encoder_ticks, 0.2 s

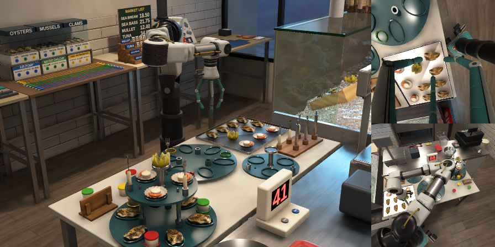R joints 100 82 -106 140 -94 85 132, 263 -258 152, 0 0 -100, -28 96 0, 66, tips 0 -39 199, 34 20 199, -34 20 199. Torso joints 479. Base. Camera 605 -2171 820, -22 91 -36, 97 23 -2
3185,2983,845,3642,981,3018,3546,66,0,-39,199,34,20,199,-34,20,199,479,0,0,2048

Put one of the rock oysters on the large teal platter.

3185,2984,845,3643,981,3017,3545,66,0,-40,200,34,20,199,-35,20,199,479,0,-1,2049
